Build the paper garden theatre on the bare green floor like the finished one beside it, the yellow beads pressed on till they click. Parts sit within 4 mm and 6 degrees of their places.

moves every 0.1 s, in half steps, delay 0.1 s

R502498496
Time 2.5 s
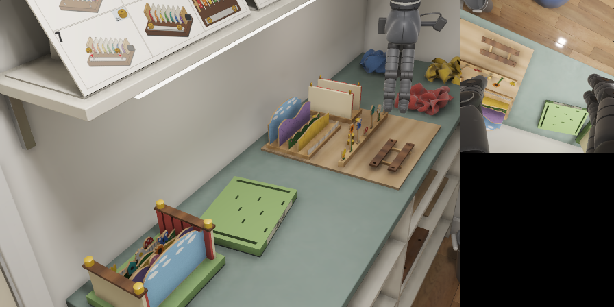C531 R582619509500600500472500404152t500408677i515590678m485590678e650496585

B498505503
B494517509
R501496494 B488532516
B484542521
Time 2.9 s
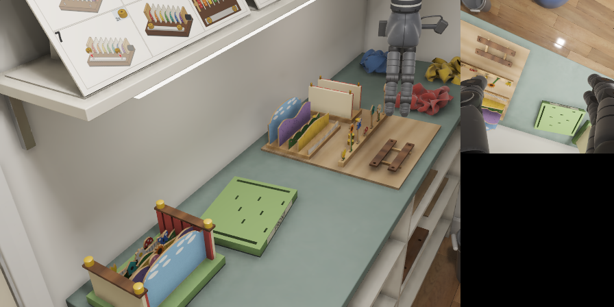C531 R581619503500600499474499404152t500408677i515590678m485590678e648496581

B483545523
B486539521
B490526515
hold
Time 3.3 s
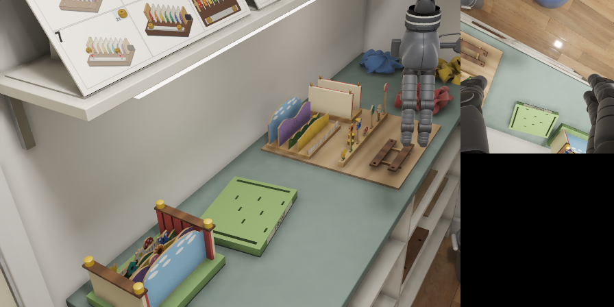C531 R579618471500600501480501402152t500408677i515590678m485590678e641496556

hold
hold
hold
hold
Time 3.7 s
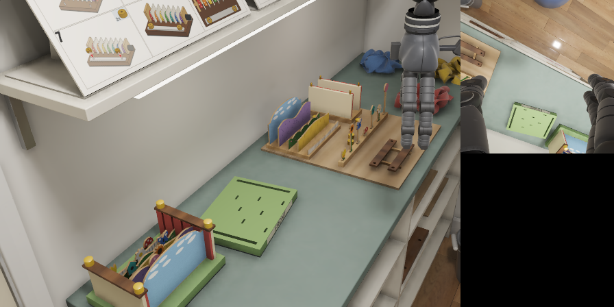C531 R579619473501600499480500402152t500408677i515590678m485590678e641496553

R503494488
R503498497
hold
Re495502504
